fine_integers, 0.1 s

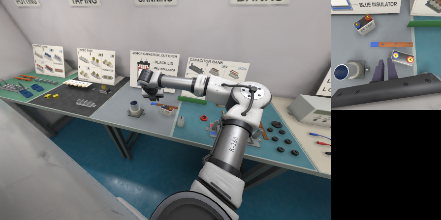R 691 363 126, 49 16 -86, 44 -89 8, 11. Base. Camera 242 42 535, 64 37 -67, 50 -87 0
69067,36287,12626,-29029,-7133,-8226,1085,0,0,0

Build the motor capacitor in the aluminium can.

68194,32974,12547,-28755,-5322,-9911,1085,2,4,0
